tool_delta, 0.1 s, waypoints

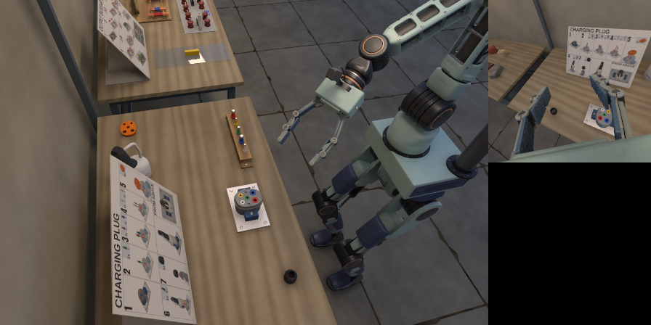R 157 612 518, -59 55 -59, -73 -6 68, 82. Base. Camera 999, 3 79 61, 100 -4 0

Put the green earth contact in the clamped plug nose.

R482524507495497505482 B500500501
